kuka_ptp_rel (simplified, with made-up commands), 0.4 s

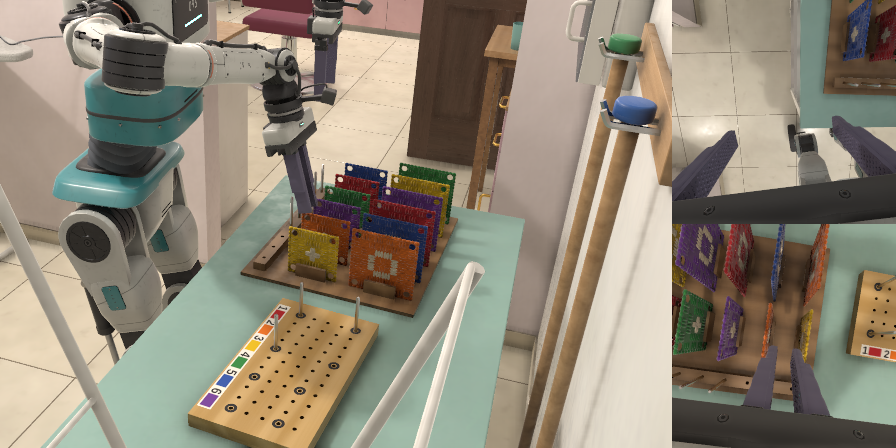R joints 106 56 -113 123 76 -74 79, 443 -241 143, 27 -5 -96, -17 -99 0, 19. L joints 91 51 -79 118 97 -101 68, 391 203 222, 0 0 -100, 0 -100 0, 128. Torso joints 390. Base. Camera 668 -1453 775, -12 87 -48, 98 17 6

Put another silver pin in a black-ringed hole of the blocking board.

R: PTP_REL {A1 -2.70, A2 -14.03, A3 1.67, A4 4.34, A5 -2.24, A6 -1.99, A7 18.57}
L: PTP_REL {A1 -0.01, A2 -0.06, A3 -0.03, A4 -0.01, A5 -0.04, A6 0.01, A7 0.05}
